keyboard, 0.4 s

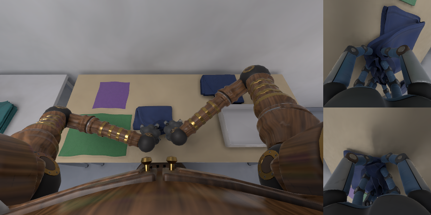R 77 859 292, -1 89 45, -65 34 -68, 39, tips 0 -29 179, 29 0 179, 0 29 179, -29 0 179. L -71 859 266, -1 89 46, -76 -30 57, 41, tips 0 30 179, 31 -1 179, 0 -31 179, -30 0 179. Base. Camera 1704, 0 88 47, 100 0 0

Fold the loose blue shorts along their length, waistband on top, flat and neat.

R> f1 s3 k5 z12 thumb 0 -5 0 index 3 0 0 middle 0 4 -1 ring -4 0 0 L> f1 s3 k5 z11 thumb 0 5 0 index 2 0 0 middle 0 -3 0 ring -2 0 0
